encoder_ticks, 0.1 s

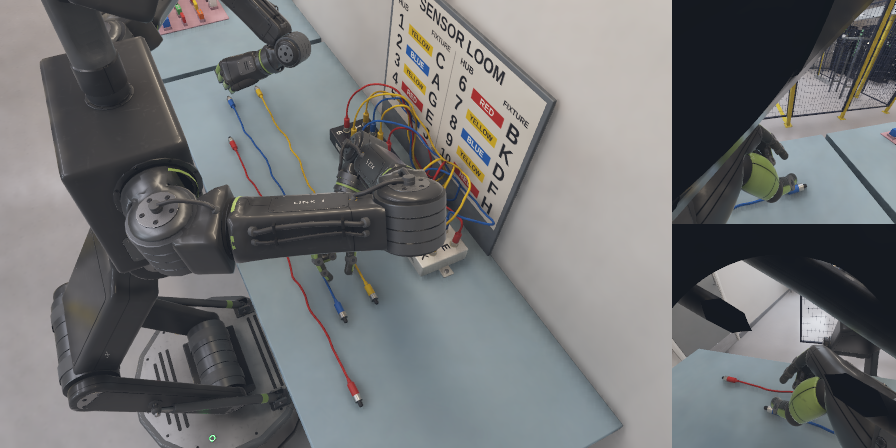R joints 98 27 -121 108 -56 107 90, 282 -237 109, -8 -66 -75, -100 3 7, 11, tips 15 28 124, 15 66 125, 6 43 74, -10 41 66, -22 39 60. L joints 106 51 -132 113 107 -114 -108, 278 389 116, -8 67 -74, 100 2 -9, 12, tips 15 -28 124, 15 -66 126, 6 -43 74, -10 -40 66, -22 -39 60. Torso joints 436. Base. Camera 69 -683 896, 26 55 -79, 91 -42 0
3166,2358,672,3275,1409,3268,3072,11,15,28,124,15,66,125,6,43,74,-10,41,66,-22,39,60,3256,2623,549,3334,3270,750,816,12,15,-28,124,15,-66,126,6,-43,74,-10,-40,66,-22,-39,60,436,0,0,2048

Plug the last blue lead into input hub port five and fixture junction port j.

3165,2346,675,3269,1416,3269,3078,12,15,28,124,15,66,125,6,43,74,-10,41,66,-21,39,60,3256,2631,545,3330,3260,750,804,12,15,-28,124,15,-66,125,6,-43,74,-10,-40,66,-22,-39,60,436,0,-1,2048
